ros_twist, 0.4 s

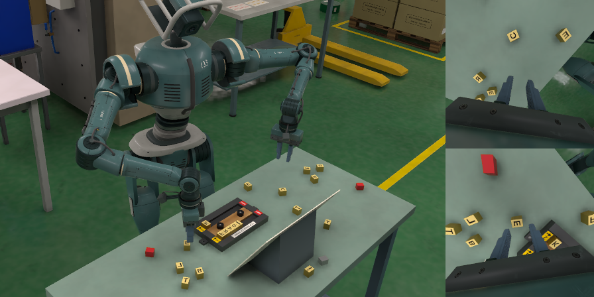R 462 -166 58, 0 2 -100, -92 39 1, 39. L 289 328 109, 0 -1 -100, -83 -57 1, 28. Base. Camera 1587 -788 1163, -72 46 -52, 51 86 6

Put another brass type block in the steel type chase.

right_twist: {linear: {x: 0.007, y: -0.017, z: 0.000}, angular: {x: 0.00, y: -0.01, z: -0.13}}
right_gripper: {position: 0.039}
left_twist: {linear: {x: 0.000, y: 0.000, z: 0.000}, angular: {x: 0.00, y: 0.00, z: 0.00}}
left_gripper: {position: 0.028}
cmd_vel: {linear: {x: 0.000, y: 0.000}, angular: {z: 0.000}}
